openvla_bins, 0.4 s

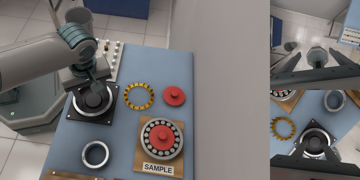R -138 27 659, -5 49 87, -92 32 -23, 66. L -198 -533 719, -4 49 87, 23 85 -47, 128. Camera 620, 4 -50 -87

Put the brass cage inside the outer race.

141 113 106 127 135 138 95 128 128 128 128 128 128 255
